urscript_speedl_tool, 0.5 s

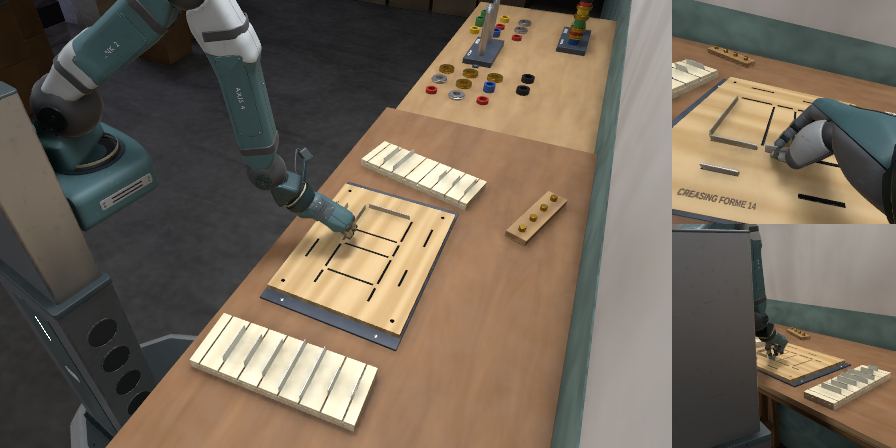R 22 734 805, 28 87 40, 79 3 -61, 0, tips 15 38 124, 17 53 125, 7 45 62. Base. Camera 769, 0 66 75, 100 0 0

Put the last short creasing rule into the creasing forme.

speedl(in_tool([0.000, 0.000, 0.000, 0.00, 0.00, 0.00]), a=5)
rq_move(245)
set_thumb([0.000, -0.004, 0.000])
set_index([-0.002, 0.011, 0.000])
set_middle([0.000, -0.002, 0.013])
set_base([0.000, 0.000, 0.000])
